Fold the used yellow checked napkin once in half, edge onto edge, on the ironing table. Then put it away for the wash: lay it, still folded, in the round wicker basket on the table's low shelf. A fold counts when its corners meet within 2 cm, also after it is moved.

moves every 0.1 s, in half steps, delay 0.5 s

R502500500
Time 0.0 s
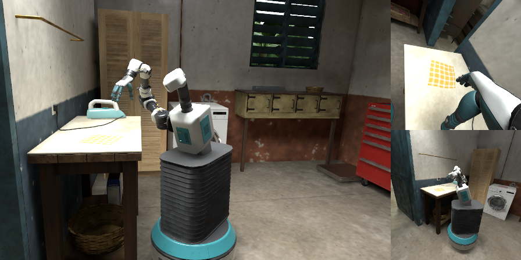C512 R400542643500600500446500416096t515488623i521606624m504606625r487607622l472604602e418550720

hold
Ri501500500r500489501l500498501
Ri502500500m501500500r500458494l502476507
Ri502500500m502500500r502437467l506446496
Rm502500500r503450448l507439468
Rl505462455
Rl501489465
Rl500501487
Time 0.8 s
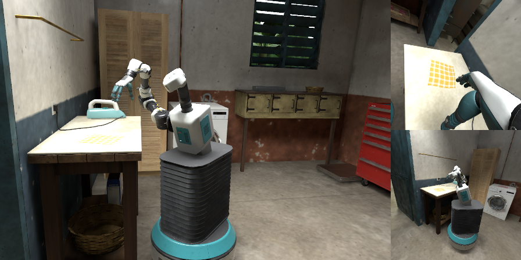C512 R400542643500600500446500416096t515488623i522605624m504606625r487589622l472597606e418550720

Rr500501495l501500495
R504498500l501501496e498498500
R504490502r500500498l501500498e496492500
R506478502r500500499l500501499e490484501
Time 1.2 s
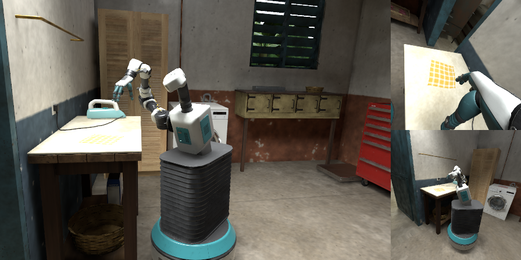C512 R400541643500600500446500416096t515488623i523606624m506606625r490539572l479537570e418550720

R506468504498500502500e480478499
R506460502e470472496
R504454500e474460498
R504444500e499438508
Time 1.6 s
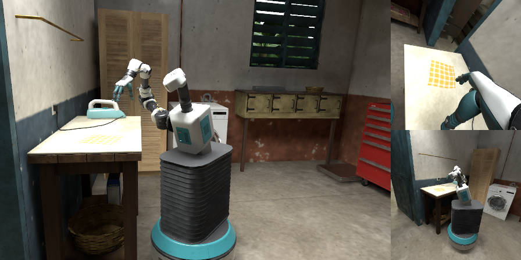C512 R400541643500600500446500416096t515488623i523606624m506606625r490540567l479539560e418550720

R504440500e517424517
R508438505498500502500e519432519
R513438511496500502500e507448516
R515432519492500505500e511452519
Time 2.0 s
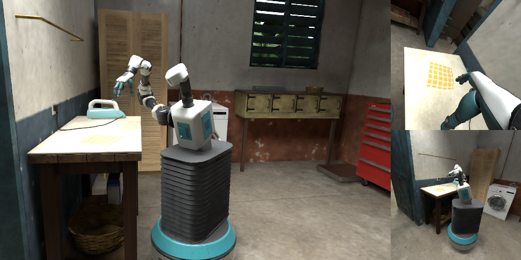C512 R400535643499600499446499416096t515488623i523606624m506606625r490540566l479539560e416546720

R515434521492500505500e505460516
R517442519494500504500e499466512
R517442519494500504500e505462516
R515440519494500504500e507460516
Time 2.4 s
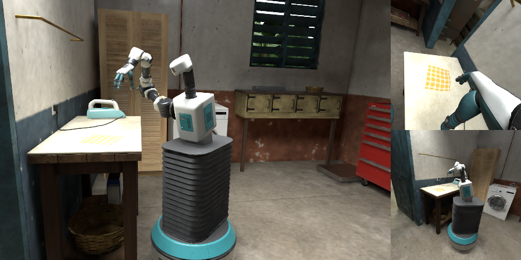C512 R401523644499600499446498416096t515488623i523606624m506606625r490540566l479539560e418532723

R515440519494500504500e503462514
R515440517494500504500e509458515
R515442517494500504500e507458516
R517444517494500502500e501462512
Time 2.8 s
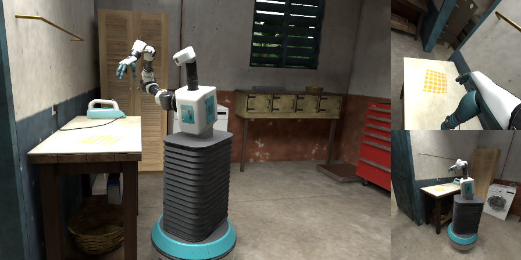C512 R404509649496600493446492416096t515488623i523606624m506606625r490540566l479539560e420522727

R515444515494500502500e507460514
R513444515496500502500e509458513
R513442515496500504500e509456513
R513444513496500504500e503460510
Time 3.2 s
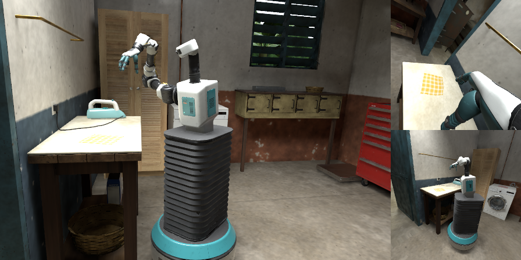C512 R406498652493599490446488416096t515488623i523606624m506606625r490540566l479539560e422515730

R513444513494500504500e503460510
R513446513e503460510
R513446513496500502500e505458510
R511448511496500502500e492464505
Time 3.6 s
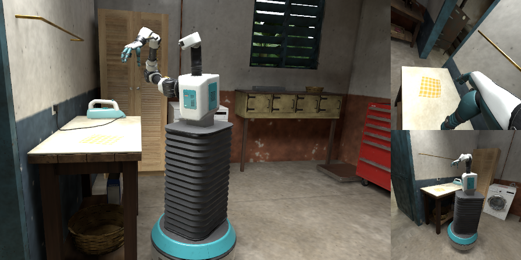C512 R409486656491599486447484417096t515488623i523606624m506606625r490540566l479539560e425505734

R511448509496500502500e501460508
R508448507496500502500e505458508
R508452507e498460504
R510454507498500502500e488466499
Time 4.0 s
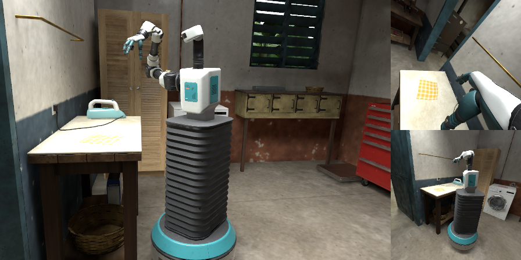C512 R410476659489598483447480417096t515488623i523606624m506606625r490540566l479539560e426499736

R508458505498500502500e459476483
R506466504e404494438
R504476500e418498445
R502488496
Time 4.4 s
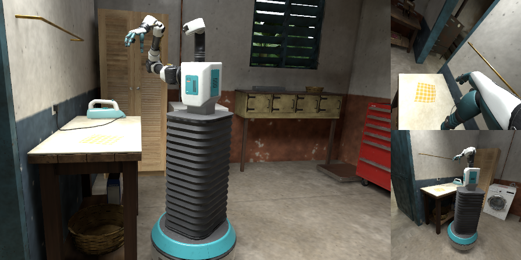C512 R412466661488597481447477418096t515488623i523606624m506606625r490540566l479539560e427491738

Re502498502
Re489506491
Re483508485
R498502496500500500500e500502500
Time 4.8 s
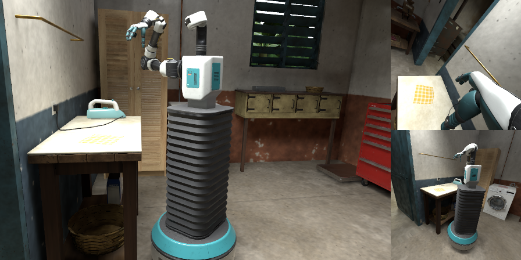C512 R413458663487597479448475418096t515488623i523606624m506606625r490540566l479539560e419486734

Re502502500
Re500502500
R502498498
Re500500500
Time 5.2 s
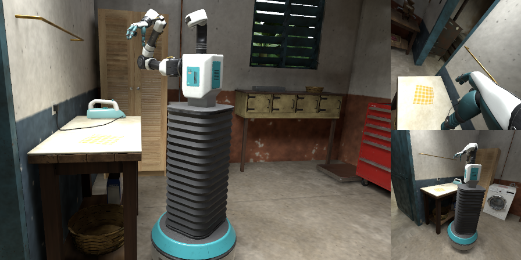C512 R413457663487597479448476418096t515488623i523606624m506606625r490540566l479539560e414485730

R500498494
R493498486502498502500
R484500475504494502500e479496481
R478500463504492504500e464498464
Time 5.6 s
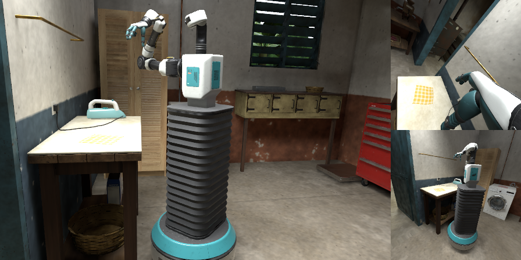C512 R413457663487597479448475418096t515488623i523606624m506606625r490540566l479539560e414486730

R469500450504490504500
R462504442506488504500
R457510431506484504500
R451516421506482504500e448508435
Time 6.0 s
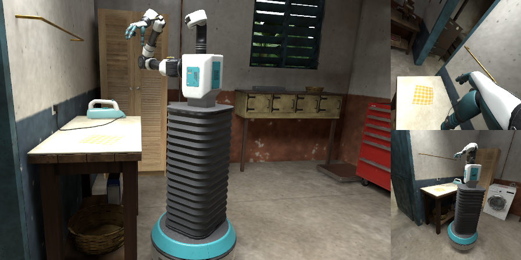C512 R412457662486597480448476418096t515488623i523606624m506606625r490540566l479539560e415485731

R446526411506482504500e445516427
R442538404506482504500e447526423
R441552396506482504500e453534423
R443566393506480502500e457546421
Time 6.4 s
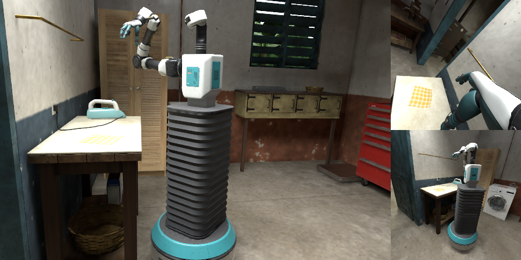C512 R405458653486597482456478413096t515488623i523606624m506606625r490540566l479539560e408484724

R445580393506482500500e465558422
R449596395506482500500e473570424
R454608401506484498500e483580429
R462622406506486498500e494590436
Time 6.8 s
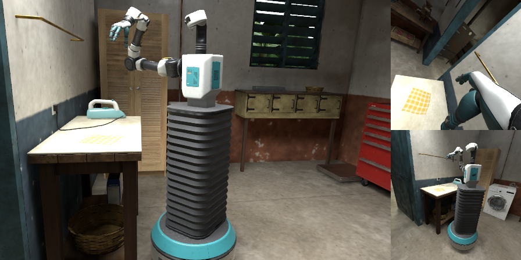C512 R394464636487598485467481407096t515488623i523606624m506606625r490540566l479539560e398487711

R468632414506488496500
R477640425506490496500
R484640439506492496500
R493638452508494495500
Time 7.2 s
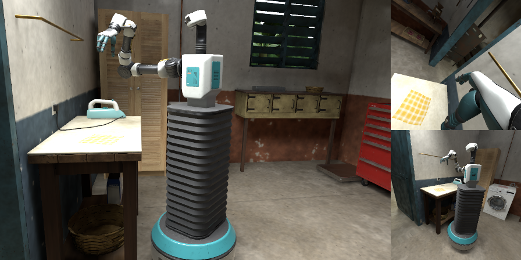C512 R382483613490599488480487403096t515488623i523606624m506606625r490540566l479539560e390503691

R500634462508494495500
R506626472508496495500
R509616479506496498500
R513600487506498498500
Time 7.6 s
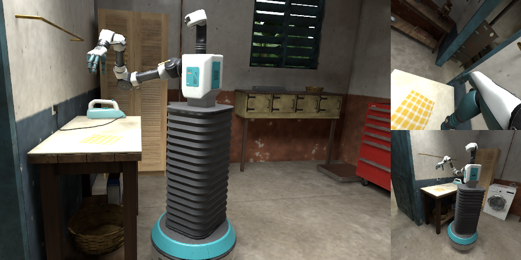C512 R377506600494599492486491401096t515488623i523606624m506606625r490540566l479539560e391517682

R514584493506498498500
R514566495
R510548497502500498500
R506528498502500500500
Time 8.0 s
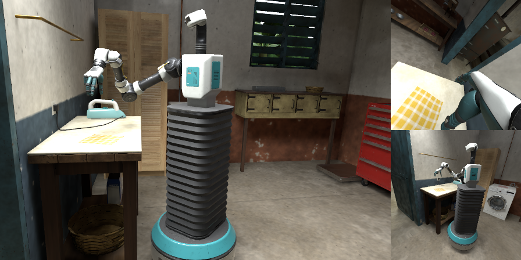C512 R377532593498600497490497401096t515488623i523606624m506606625r490540566l479539560e398535677

R504512500
hold
hold
hold
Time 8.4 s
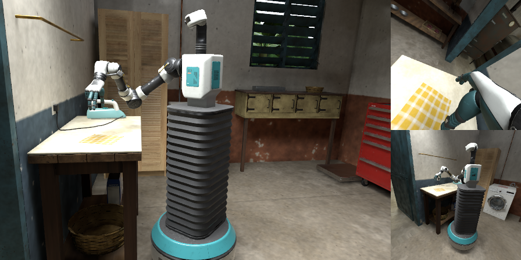C512 R379549592500600500491500400096t515488623i523606624m506606625r490540566l479539560e405546676

hold
hold
R504500498
hold
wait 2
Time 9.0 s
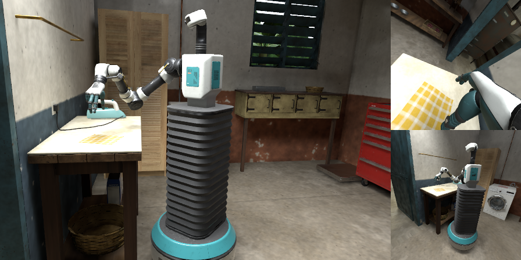C512 R379550592500600501491501400096t515488623i523606624m506606625r490540566l479539560e406547676

R502510500t500511501i500485501m500488500
R502520500
R504540500t500514501i501488500m500488500
R504554500t500512500i501489500m500488500
R504566500t500512500i500489500m500488500
R502566502t500511500i500495500m500489500
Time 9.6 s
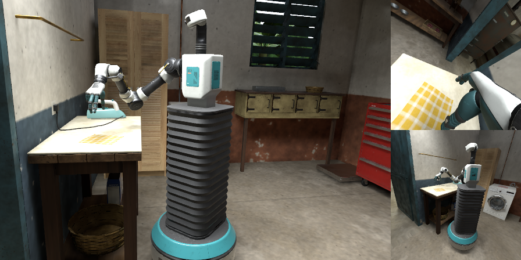C512 R379550592500600501491501400096t515488623i523606624m506606625r490540566l479539560e406547675

R502566500t500504500i500496500m500495500
R502566500500500500500t500503500m500497500
R504566500l500500499
R504564502t500507499i499496499m500496499r500500498l500500498
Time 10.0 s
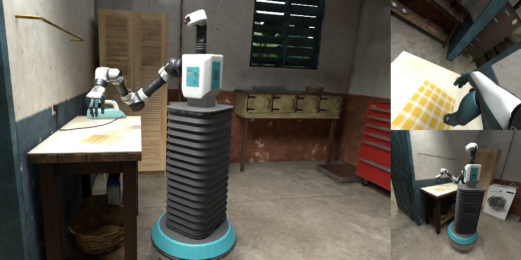C512 R380557592500600500491500400071t515504625i524588625m506591625r490540566l479539560e409550677

R502560500t500501500i500499500m500499500r500500499l500500499
R502556500i500501500r500500501l500500501
R502548500r500500501l500500501
R502538500
